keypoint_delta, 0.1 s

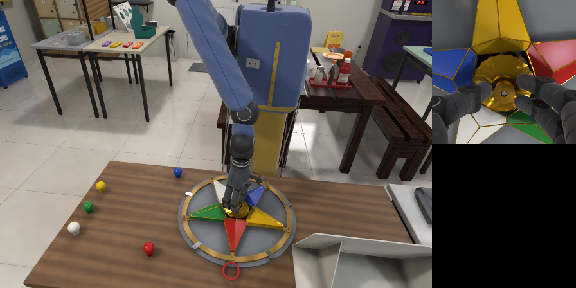R 89 762 722, 0 100 -1, -55 -1 -83, 30, tips 0 -27 176, 15 25 177, -15 25 178. Base. Camera 830, 1 57 82, 100 -1 0

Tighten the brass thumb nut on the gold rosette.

R499500500498501496503501503t500500500i500500500m500500500 B500500500
